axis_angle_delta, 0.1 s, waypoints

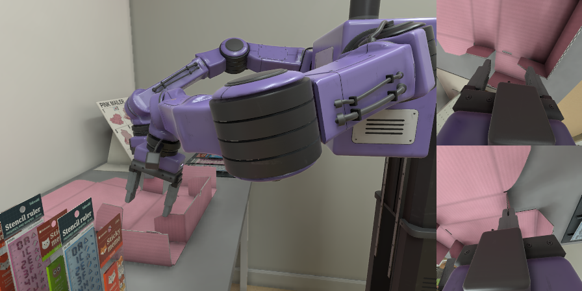R 595 -84 67, -6 0 -100, -7 -100 0, 2. L 501 167 91, 29 -2 -96, -95 6 -29, 76. Base. Camera 267 735 358, 14 -96 -23, -99 -14 -1

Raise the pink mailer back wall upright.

right position: -3.8 0.3 1.1; rotation: -0.07 -1.00 0.00 29.5; gripper: 0.0
left position: -0.1 0.1 -0.6; rotation: -0.03 0.11 0.99 0.7; gripper: 7.8
base: 0.0 0.0 0.0
